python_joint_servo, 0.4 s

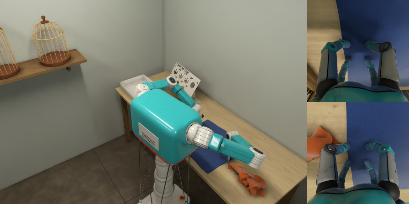R joints 45 55 -72 105 61 -72 24, 381 -269 17, 1 0 -100, 79 62 1, 49, tips 0 -31 123, 32 0 123, 0 31 123, -32 0 123. L joints 76 26 -104 86 -100 57 28, 415 92 15, 0 0 -100, 62 -79 0, 50, tips 0 32 123, 31 0 123, 0 -32 123, -32 0 123. Torso joints 532. Base. Camera -733 -812 1353, 51 63 -59, 77 -64 -2
right.servo_j([0.782, 0.954, -1.253, 1.841, 1.065, -1.265, 0.411])
right.gripper.move(0.049)
right.move_thumb(0.000, -0.031, 0.123)
right.move_index(0.032, 0.000, 0.123)
right.move_middle(0.000, 0.031, 0.123)
right.move_ring(-0.032, 0.000, 0.123)
left.servo_j([1.333, 0.454, -1.808, 1.500, -1.742, 0.994, 0.481])
left.gripper.move(0.050)
left.move_thumb(0.000, 0.032, 0.123)
left.move_index(0.031, 0.000, 0.123)
left.move_middle(0.000, -0.032, 0.123)
left.move_ring(-0.032, 0.000, 0.123)
torso.move(0.532)
base.move(0.000, 0.000, 0.000)

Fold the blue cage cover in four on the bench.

right.servo_j([0.774, 0.942, -1.258, 1.818, 1.057, -1.252, 0.402])
left.servo_j([1.320, 0.442, -1.811, 1.477, -1.746, 0.987, 0.472])
left.move_index(0.032, 0.000, 0.123)
